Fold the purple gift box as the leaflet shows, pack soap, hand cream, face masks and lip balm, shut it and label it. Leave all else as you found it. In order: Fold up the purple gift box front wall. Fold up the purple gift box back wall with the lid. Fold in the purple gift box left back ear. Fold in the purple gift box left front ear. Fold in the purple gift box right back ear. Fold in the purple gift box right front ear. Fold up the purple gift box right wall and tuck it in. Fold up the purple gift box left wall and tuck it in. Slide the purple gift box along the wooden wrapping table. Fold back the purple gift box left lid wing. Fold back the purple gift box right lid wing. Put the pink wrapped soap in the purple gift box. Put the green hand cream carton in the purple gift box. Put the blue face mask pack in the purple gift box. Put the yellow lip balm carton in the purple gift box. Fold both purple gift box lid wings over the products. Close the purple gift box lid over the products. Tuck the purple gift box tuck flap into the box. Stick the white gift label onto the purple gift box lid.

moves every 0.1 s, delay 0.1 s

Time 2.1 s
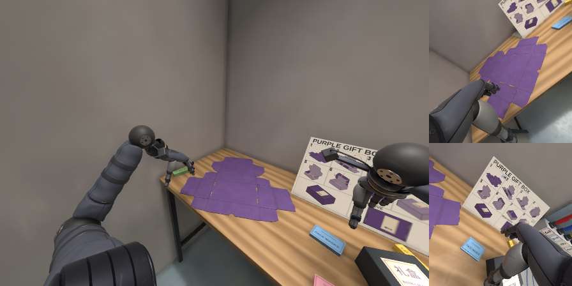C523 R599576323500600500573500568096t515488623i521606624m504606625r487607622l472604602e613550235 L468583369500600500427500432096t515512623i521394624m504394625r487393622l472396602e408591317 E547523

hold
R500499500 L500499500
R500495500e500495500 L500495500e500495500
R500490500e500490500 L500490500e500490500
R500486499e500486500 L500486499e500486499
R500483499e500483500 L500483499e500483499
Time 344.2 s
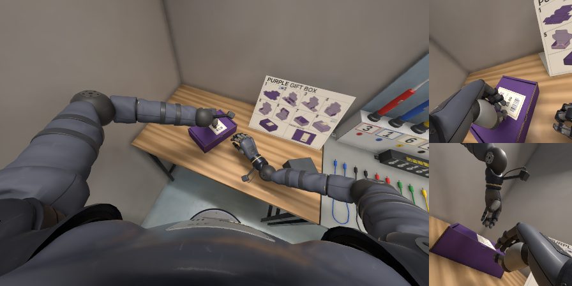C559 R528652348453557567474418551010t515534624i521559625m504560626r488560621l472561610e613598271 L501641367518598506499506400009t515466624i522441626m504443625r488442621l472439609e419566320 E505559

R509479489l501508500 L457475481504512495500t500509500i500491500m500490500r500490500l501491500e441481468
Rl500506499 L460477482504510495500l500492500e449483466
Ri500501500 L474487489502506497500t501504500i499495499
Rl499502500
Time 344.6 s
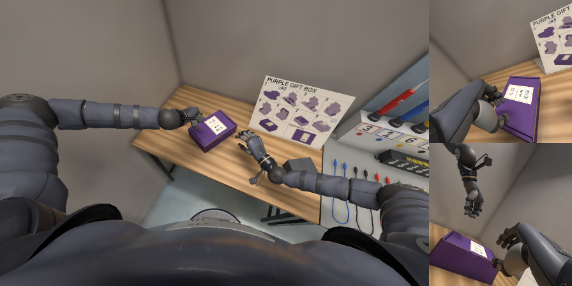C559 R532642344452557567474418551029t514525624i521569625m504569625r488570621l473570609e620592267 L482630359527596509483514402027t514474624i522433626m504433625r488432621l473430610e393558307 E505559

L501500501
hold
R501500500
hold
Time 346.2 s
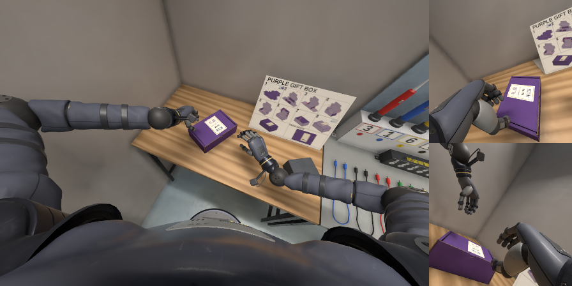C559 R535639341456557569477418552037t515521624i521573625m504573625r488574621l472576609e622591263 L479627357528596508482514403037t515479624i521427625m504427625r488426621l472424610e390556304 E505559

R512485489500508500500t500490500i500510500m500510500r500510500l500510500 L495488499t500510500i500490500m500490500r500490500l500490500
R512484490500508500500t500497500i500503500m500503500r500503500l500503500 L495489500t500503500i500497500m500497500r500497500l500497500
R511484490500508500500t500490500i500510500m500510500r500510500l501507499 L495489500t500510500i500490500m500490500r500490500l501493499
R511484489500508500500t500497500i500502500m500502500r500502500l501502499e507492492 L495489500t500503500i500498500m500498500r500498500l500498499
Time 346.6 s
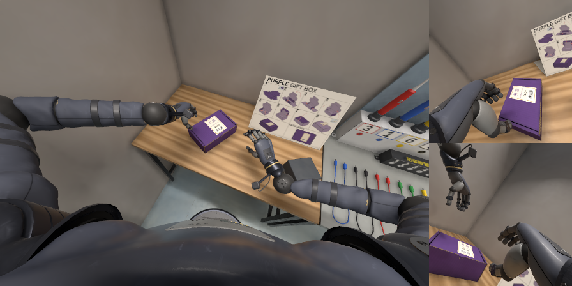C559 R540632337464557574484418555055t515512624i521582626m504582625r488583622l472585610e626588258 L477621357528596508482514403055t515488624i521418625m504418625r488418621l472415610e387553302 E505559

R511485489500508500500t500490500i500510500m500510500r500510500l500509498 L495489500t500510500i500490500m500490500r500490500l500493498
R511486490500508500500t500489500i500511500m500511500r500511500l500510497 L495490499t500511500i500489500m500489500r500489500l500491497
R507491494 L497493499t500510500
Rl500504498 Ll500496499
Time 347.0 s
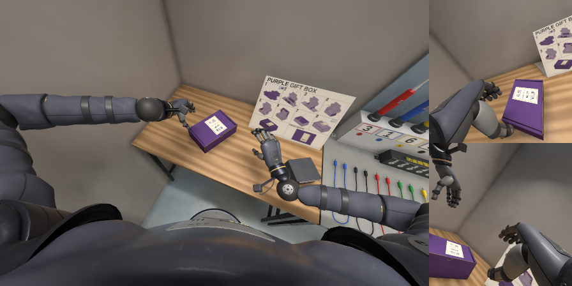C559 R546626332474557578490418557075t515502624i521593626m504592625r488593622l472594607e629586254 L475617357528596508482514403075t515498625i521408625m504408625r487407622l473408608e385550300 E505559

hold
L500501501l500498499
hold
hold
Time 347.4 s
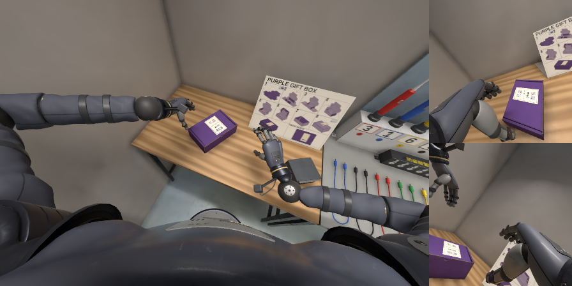C559 R546625332475557578491418557085t515497624i521597626m504597625r488597622l473595607e630585253 L475616357528596508482514403085t515503624i521403625m504403625r487403622l473404606e385550300 E505559

hold
hold
hold
hold
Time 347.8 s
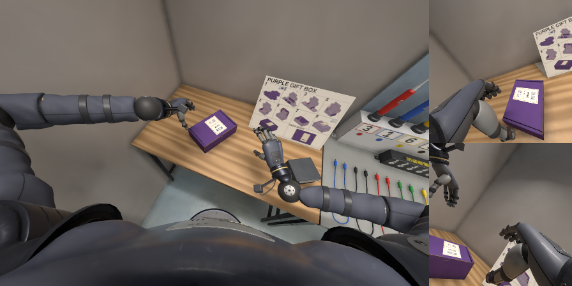C559 R546625332475557578491418557085t515497624i521597626m504597625r488597622l473595607e630585254 L475616357528596508482514403085t515503624i521403625m504403625r487403622l473405607e385550300 E505559

hold
hold
hold
hold
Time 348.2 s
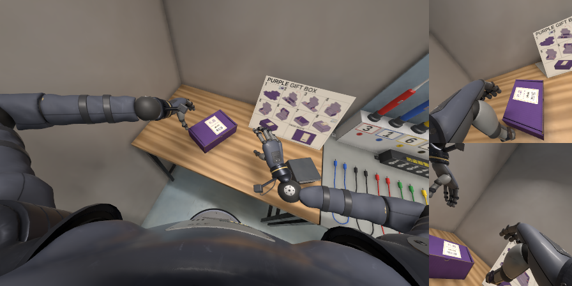C559 R546625332475557578491418557085t515497624i521597626m504597625r488597622l473595607e630585253 L475616357528596508482514403085t515503624i521403625m504403625r487403622l473405607e385550300 E505559

done
